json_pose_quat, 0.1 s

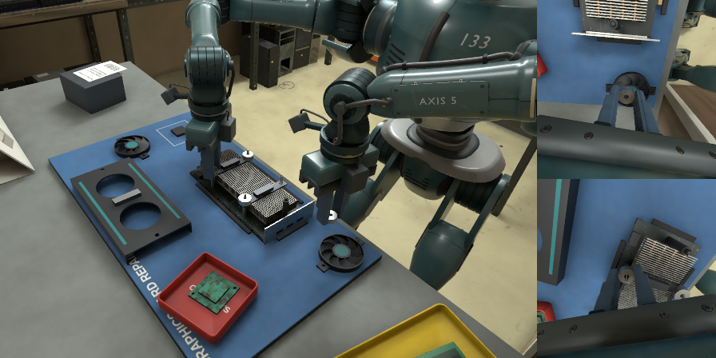R 459 -220 65, 0 0 -100, -86 -51 0, 21. L 413 32 96, -1 1 -100, -97 23 1, 21. Base. Camera 833 283 544, -57 -53 -63, -71 70 5
{"right": {"position": [0.459, -0.220, 0.065], "rotation": [0.002, -0.869, 0.495, 0.001], "gripper": 0.021}, "left": {"position": [0.413, 0.032, 0.096], "rotation": [0.001, -0.622, 0.783, 0.005], "gripper": 0.021}, "base": [0.000, 0.000, 0.000]}

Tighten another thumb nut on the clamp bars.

{"right": {"position": [0.460, -0.220, 0.065], "rotation": [0.000, -0.864, 0.504, 0.002], "gripper": 0.000}, "left": {"position": [0.412, 0.032, 0.097], "gripper": 0.000}}
